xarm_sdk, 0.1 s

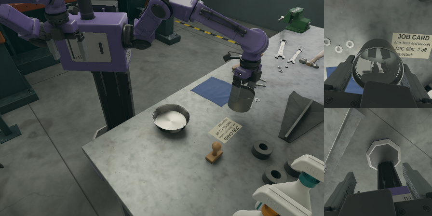R 358 31 260, 0 0 -100, 0 -100 0, 94. L 363 679 112, 5 4 -100, 64 -77 0, 89. Camera 1023 405 618, -74 -5 -67, -6 100 -1
right.set_servo_cartesian([357.9, 30.8, 260.3, 179.9, 0.1, -0.1])
right.set_gripper_position(850)
left.set_servo_cartesian([362.6, 679.3, 112.4, 180.0, -3.9, 40.0])
left.set_gripper_position(802)

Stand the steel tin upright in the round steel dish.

right.set_servo_cartesian([357.5, 29.8, 260.4, 180.0, 0.0, -0.1])
left.set_servo_cartesian([374.8, 628.2, 125.1, 179.8, -3.9, 39.9])
left.set_gripper_position(712)
